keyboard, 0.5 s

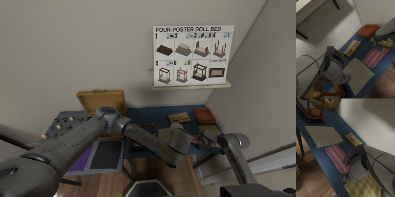R 381 724 276, -1 100 -8, -49 6 87, 35, tips 14 25 134, 26 76 136, 7 76 135, -11 43 71. L 168 598 267, 1 100 0, -22 0 -98, 32, tips 15 -26 134, 26 -75 135, 7 -75 136, -11 -43 72. Base. Head -4 45. Camera 785, 0 71 71, 100 0 0

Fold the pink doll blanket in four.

R> a13 w11 i4 q17 z2 thumb 0 -1 0 middle 0 1 -1 L> a35 r40 w5 e1
